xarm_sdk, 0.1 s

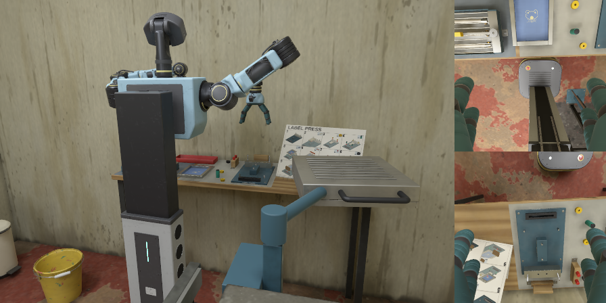R 393 -284 1192, 0 0 -100, 0 100 0, 112, tips 19 -66 131, 19 66 131, -19 66 131, -19 -66 131. L 399 102 1219, 0 0 -100, 0 -100 0, 112, tips 19 66 131, 19 -66 131, -19 -66 131, -19 66 131. Base. Camera -1085 -638 1426, 92 31 -25, 32 -95 -2
right.set_servo_cartesian([393.3, -284.0, 1192.0, 179.9, 0.2, -179.9])
right.set_gripper_position(850)
right.move_thumb(18.6, -65.9, 131.2)
right.move_index(18.6, 65.7, 131.2)
right.move_middle(-18.6, 65.7, 131.2)
right.move_ring(-18.6, -65.7, 131.2)
left.set_servo_cartesian([399.2, 101.6, 1218.7, -179.9, 0.1, 0.0])
left.set_gripper_position(850)
left.move_thumb(18.6, 66.1, 131.0)
left.move_index(18.6, -66.1, 131.0)
left.move_middle(-18.6, -66.1, 131.0)
left.move_ring(-18.6, 66.2, 131.0)
base.move(0.0, 0.0, 0.0)

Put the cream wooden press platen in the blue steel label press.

right.set_servo_cartesian([392.5, -283.9, 1192.4, 179.9, 0.2, -180.0])
left.set_servo_cartesian([398.4, 101.8, 1219.0, -180.0, 0.1, 0.1])
base.move(2.6, -0.1, -0.3)
